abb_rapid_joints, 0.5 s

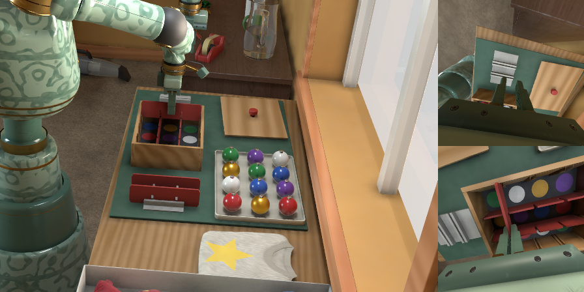R joints 75 -2 -114 68 -121 74 73, 417 37 856, 0 -1 -100, -28 -96 0, 3. L joints 89 37 -111 83 -113 78 -83, 508 241 957, 0 0 -100, 96 -29 0, 20. Torso joints 433. Base. Camera -31 -1631 1768, 29 81 -51, 95 -29 9
T_ROB_R: MoveAbsJ [74.6,-2.4,-113.9,68.0,-120.9,73.8,72.7], vmax, fine, tool0;
T_ROB_R: g_MoveTo 3.2;
T_ROB_L: MoveAbsJ [88.7,37.4,-110.6,82.6,-113.1,78.4,-82.8], vmax, fine, tool0;
T_ROB_L: g_MoveTo 20.4;
Set_torso [432.9];
Set_base [0.0,0.0,0.0];

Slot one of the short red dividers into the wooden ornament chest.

T_ROB_R: MoveAbsJ [72.9,-3.1,-114.2,65.6,-121.2,72.6,72.0], vmax, fine, tool0;
T_ROB_R: g_MoveTo 0.0;
Set_base [0.0,0.1,0.0];
